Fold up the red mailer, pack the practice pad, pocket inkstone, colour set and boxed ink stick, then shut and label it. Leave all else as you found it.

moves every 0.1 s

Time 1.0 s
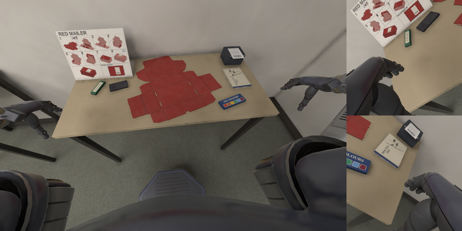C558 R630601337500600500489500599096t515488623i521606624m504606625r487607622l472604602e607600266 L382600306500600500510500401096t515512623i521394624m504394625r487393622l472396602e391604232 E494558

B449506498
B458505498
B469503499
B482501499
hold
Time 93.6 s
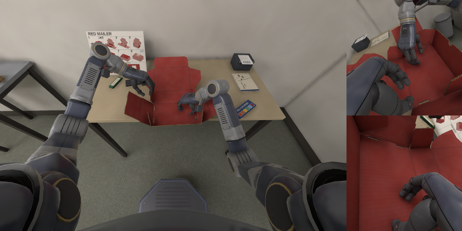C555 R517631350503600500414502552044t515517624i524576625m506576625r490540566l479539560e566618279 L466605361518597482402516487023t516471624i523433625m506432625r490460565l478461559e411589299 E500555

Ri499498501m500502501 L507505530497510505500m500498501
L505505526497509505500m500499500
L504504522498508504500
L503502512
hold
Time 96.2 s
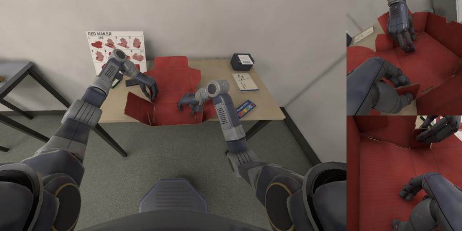C555 R517631350502600499414502552044t515517624i523576626m506576626r490540566l479539560e565618279 L469621368511597479401511500002t515462624i524445626m506445626r490460566l478461560e422582308 E500555

L501500498502499500500t500496500i500505500
L501501497504500501500t500497499i499502499m500502499
L501501495507500502500t502481492i498508496m499508495r500500498l501500498
L501501493510499502500t505467482i496514492m498515490r500500497
Ri500499500 L502501491513499502500t506461477i496518491m498518488r500500497l501500497
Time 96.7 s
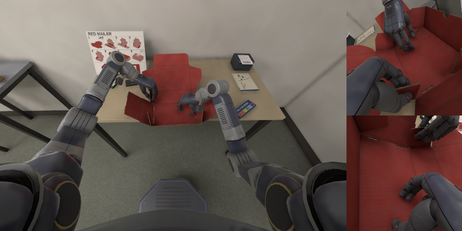C555 R517631350502600499414502552044t515517624i524576625m506576625r490540566l479539560e565618279 L469621366509599492400509500000t515460624i523448625m507447625r490460564l479461558e417587304 E500555

L502502489516499503500t506463478r500500497l501500497
L503502489518498503500i497519491m497518489r500500497
L502503489518498503500m498519489r500500497l501500498
Rm500500501 L502504489517498502500r500500497l500500498e488520474
R503504497 L502505489517498502500
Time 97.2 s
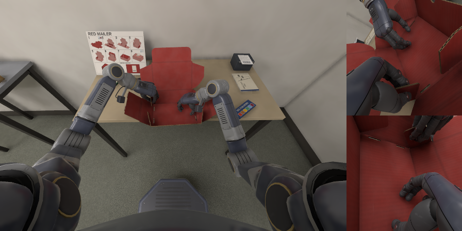C555 R517631350503600499414502552045t515517624i524577625m506577625r490540566l479539560e565618279 L470622361504597525400504499000t514459623i522447625m506447625r490460560l479461554e409599290 E500555

R503484497498499497500 L502505490517498503500m499519488r500499497l500500498
R504464496500497498500 L502506490518498503500
R506454492506494500500i500501500m500499499 L502507489518498502500
R510459488510491500500 L502506490515498502500t506464479r499499498l500499499
R514465486512488500500 L501504495509499502500
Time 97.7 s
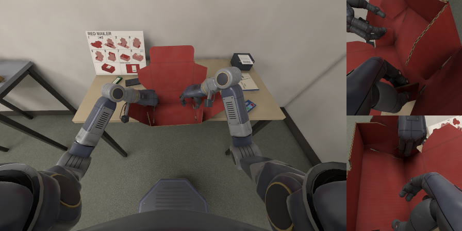C555 R520613347504599509409499542044t515517624i524576625m506576625r490540566l479539560e568614284 L471624357499585553400501496000t514459623i522447625m505447625r490459557l479460552e409612274 E500555

R516472484513486501500
R520483481513486501500 L500501500r500498499l500499499
R523494478513487501500
R526502476513487501500
R524506477511488501500
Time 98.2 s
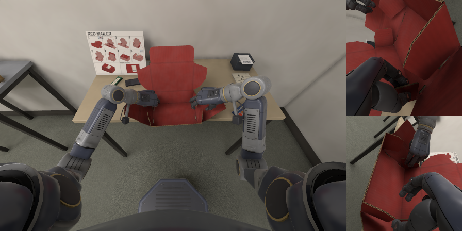C555 R532607336496594534402490517044t515517624i524576625m506576625r490540566l479539560e571619274 L470624357498584554400501496000t514459623i522447625m505447625r490457556l478459551e410612272 E500555

R514505486506493500500
hold
hold
hold
hold
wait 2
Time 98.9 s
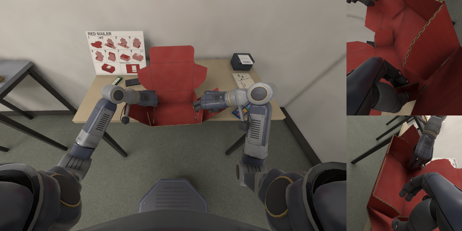C555 R534608335495593537401490513044t515517624i524576625m506576625r490540566l479539560e571621269 L471624357498584553400501496000t514459623i522447625m505447625r490457556l478459551e410612273 E500555

R500499498
hold
hold
R500507502t500501500i500498500m500499500
R500514505501500501500t500510500i500490500m500490500
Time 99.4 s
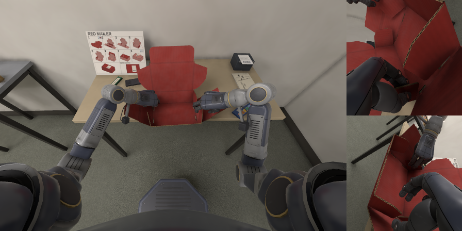C555 R534610335495593537401490513043t515518624i524575625m506575625r490540566l479539560e571622269 L471624357498584553400501496000t514459623i522447625m505447625r490457556l478459551e410612273 E500555

R500516506t500511500i500488500m500488500 Lt505464479l500499500
R501516506t500501500i500499500m500499500
R500516506501501500500t501510498i499495498m500496498r500500498l500500499
R500515505t500501500i500497500m500498500r500500499l501500500
R500509503i500496500
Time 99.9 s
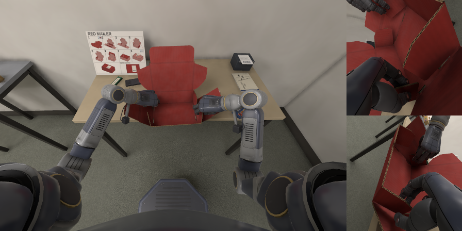C555 R534619339495592538402489513021t516529623i524565625m506566625r490540565l479539559e568624264 L471625357498584553400501496000t514459623i522447625m505447625r490457556l478458551e410612273 E500555

Rt499499501i500501501m500500501r500500501
Rt501514497i499495499m500494498r500500499l500500499
Rt500501500i500499500m500499500r500500501l499500500
Rt500505499i500496499m500496499r500500499l500500499
R499499499500499500500t499497502i501499501m500499501r500500501l500500501
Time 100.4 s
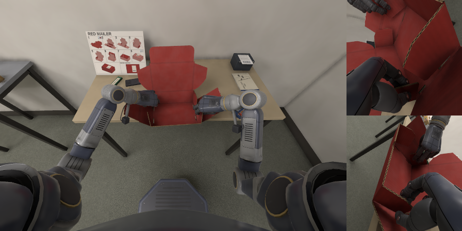C555 R534619339495592538402489513014t515533623i523562625m506562624r490540566l479539559e568624263 L471625357498584553400501496000t514459623i522447625m505447625r490457556l478458551e410612273 E500555

R499499500499498499500t499500502i500497501m500497501
R499500500499498499500t500501501i500497501m500497501
R499500500499498499500t500505500i500494500m500496500
R499500500499498499500t500506500i500493500m500495500
R499500501499498499500t500505500i500493500m500495500
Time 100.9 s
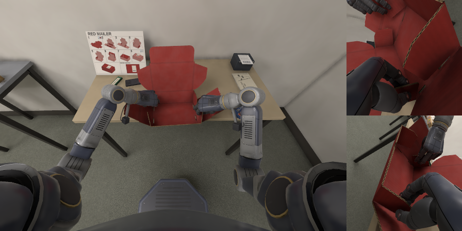C555 R534619339495593536401491510004t515537625i524555626m506556625r490540566l479539560e569623266 L471625357498584553400501496000t514459623i522447625m505447625r490457556l478458551e410612273 E500555

R498500501497497498500t500505500i500494499m500495500
R497500502496496498500t500501500i500497499m500495500 Lt504465479
R496501503494494497500t501516494i498491496m500494496r500500498l500500499
R496502504493492497500t504530485i495484493m499489492r500500497l501500497
R495503506491491496500t506541476i494479490m499484489e510485525
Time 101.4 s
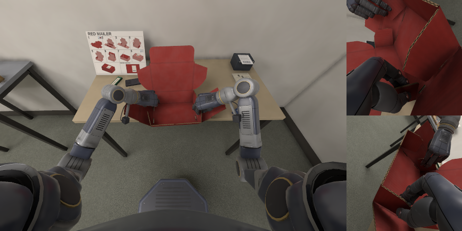C555 R532619340496596527400496501000t515540624i523553626m506552624r490540565l479539559e572619273 L471625357498584553400501496000t514459623i522447625m505447625r490457556l478458551e410612273 E500555

R494504507489490495500t506538477i495478489r500500497l501501497 L500501499501500500500
R493504508488489495500r500500497l501500497 L500502497505499500500
R493504507487488496500t506537478r500500497e505477530 L501504495509498501500
R494505507486489496500r500500497l500500498e507474529 L501506494511498501500
R495506508486491497500e506473528 L502506494511498501500
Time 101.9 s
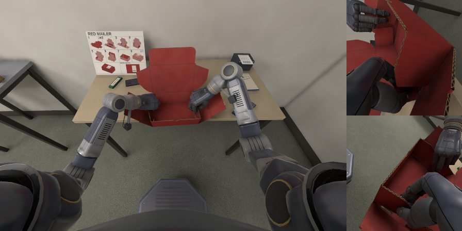C555 R529622344502600500402502479000t515541624i523553626m505552624r490540560l479540554e575608289 L471626356496577564400501494000t514459623i522447625m505447625r490457556l478458551e412617265 E500555

R496507508486493498500r500501497l500500498e503474525 L501506495511498502500
R497507507487495498500e500477522 L501506495512499502500
R498506504491497499500l500501498e500484514 L501507495512499501500
R499504502e502491506 L501506495511499501500
R500503500r499501499 L501503497507499501500
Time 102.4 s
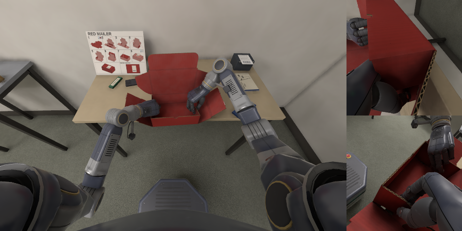C555 R527625346504599484404499472000t515541624i523553626m505552624r491541557l479541552e577597299 L471628354493562578400500491000t514459623i522447625m505447625r490457556l478458551e423625250 E500555

hold
Rl500501499
R500501499500500499500r500501499
hold
Rt504529485i496483492m500487493 L500502499
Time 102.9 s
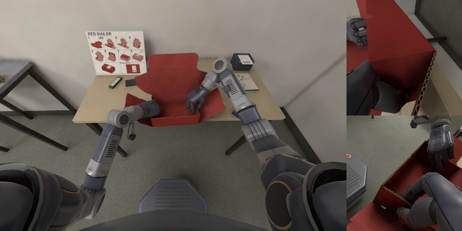C555 R527625346505599484404500472000t515541624i523553626m505552624r490542556l478542551e577597299 L471628354493562578400500491000t514459623i522447625m505447625r490457556l478458551e424625249 E500555

R500500499501501500500t501510496i499494498m500496498
R500499498502502500500t500499500i498501500m500501500r500499501 L500503499
R500498498502503500500t498499499i496503500m500503500
R500494499502504500500t499498500i499503500m499504500 L500504499
R501476502502506501500t499497500i500504500m499504500e509492503
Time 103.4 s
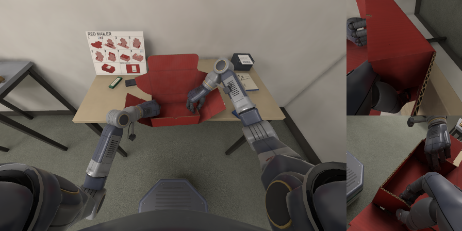C555 R527624346504599486403501477002t515537624i523555626m505555624r490541557l478542551e577598297 L471628354493562578400500491000t514459623i522447625m505447625r490457556l478458551e425626249 E500555

R504459505502509502500t500488501i499513500m500512501r500500503l500500503e519479507
R508460504504509504500t500487501i500514500m501513501r500499503l500499504e524481501
R512469501507509508500t501490500r500501505l501498506e521495491
R514477499509508511500r500500505
R515482497511507512500r500500504l500500502 Lt504465480
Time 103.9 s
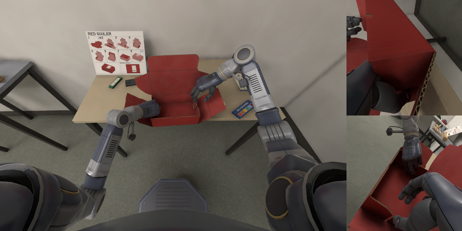C555 R532605348489599498401489493030t515524624i523570626m506569625r490541563l479540557e588594295 L471628354493562578400500491000t514459623i522447625m505448625r490457556l478458551e424626249 E500555

R515485496512506513500r500499503l500500502 L499504500
R514486497511506512500m501501500r500500502
R509492498507504507500r500500502
R502497499
Rl500499501
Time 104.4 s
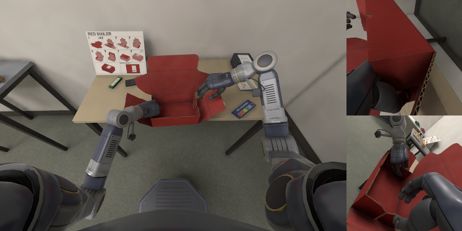C555 R537600348476596513403476498031t515524624i523570626m507570625r490540566l479540559e591601286 L471628354493562578400500491000t513459623i522447625m505447625r490457556l478458551e424626249 E500555

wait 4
R499500499
hold
hold
hold
Rt500499500i500502500
Rt500491502i500511502m500506501r500499505l501500501
Rt500479502i499522502m499517502r499501525l501498514
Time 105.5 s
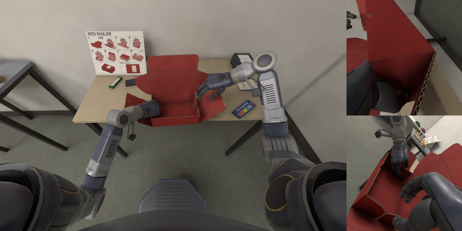C555 R536600348476596513403476498035t515522625i524573627m507571625r490540567l479539560e591601286 L471628354493562578400500491000t513459623i522447625m505447625r490457556l478458551e424626249 E500555

Rt500470499i498530498m498524502r497526550l499510538
Rt500473497m498525500r496559549l494542546
Rt500482497i498514497m498521498r498559529l492564528
Ri499506498r500542506
Rr501516498l499524495
